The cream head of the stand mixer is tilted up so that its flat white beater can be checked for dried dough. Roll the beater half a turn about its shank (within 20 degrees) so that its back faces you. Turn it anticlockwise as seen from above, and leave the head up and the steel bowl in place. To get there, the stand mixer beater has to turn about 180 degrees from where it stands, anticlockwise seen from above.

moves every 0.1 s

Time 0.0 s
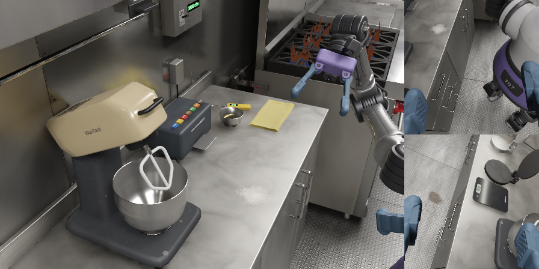C532 R563610451456556430411483542100e622645518 L567589339515563576599488491100e607606258

hold
R496501499500502500500
R490503498500506501500
R483506497500510501500
R476509495500514502500
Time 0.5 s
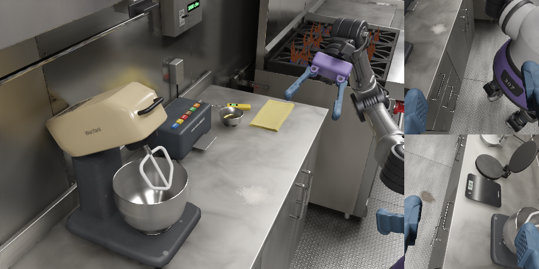C532 R559611450450556434415482549100e623645518 L567589339515563576599488491100e607606258

R472510494500517502500
R471510494500518502500
R471510495500518502500
R471510495500518503500
R471510495500517503500e490488500
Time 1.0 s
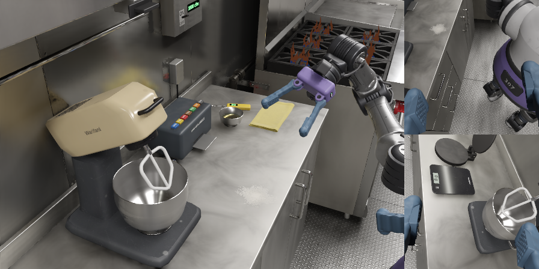C532 R541618447427554457439478576100e624639517 L567589339515563576599488491100e607606258

R471510495500517502500
R471510494500518502500
R471511494501518502500
R471511495501517503500
R471510495500517503500
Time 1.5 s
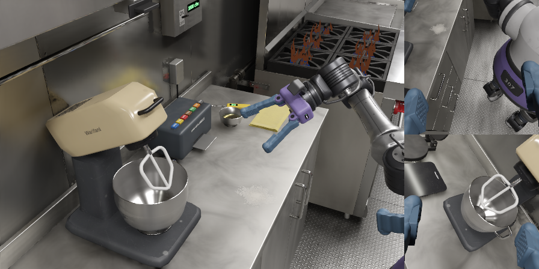C532 R525624444416551484468476591100e608632517 L568589339515563576599488491100e607606258

R475508495500516502500
R479508497500514502500e417546475 Le500500500
R481508499499512502500e441536473
R482505497501512502500e451522471
R478508495501515501500e457513471
